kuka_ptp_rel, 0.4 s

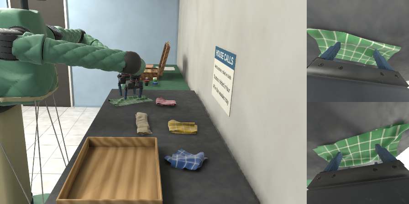R joints 82 -9 -104 84 89 -64 -26, 576 412 896, -12 22 -97, -88 -47 1, 100. L joints 58 89 -83 124 81 -58 -25, 534 493 896, 11 -21 -97, 86 51 -1, 100. Torso joints 756. Base. Camera 720 -1458 1431, 0 96 -29, 100 1 2

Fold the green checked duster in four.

R: PTP_REL {A1 -1.21, A2 -0.52, A3 -0.51, A4 -1.19, A5 -0.73, A6 0.47, A7 -1.42}
L: PTP_REL {A1 -1.16, A2 -0.68, A3 -0.62, A4 -0.64, A5 -1.26, A6 1.69, A7 -0.46}
